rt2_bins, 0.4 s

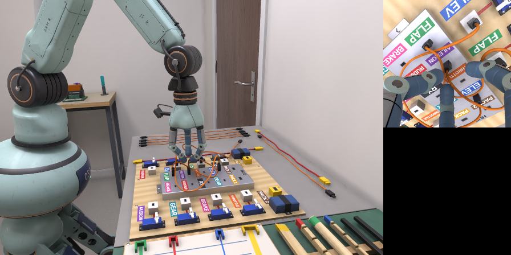R 388 -212 79, 0 0 -100, 93 36 0, 24, tips 0 -13 147, 28 17 147, -12 6 147. Base. Camera 302 -831 367, 15 94 -31, 98 -17 -4

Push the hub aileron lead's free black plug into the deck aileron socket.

0 128 128 134 128 128 128 208 128 128 128 128 128 128 128 128 128 128 128 128
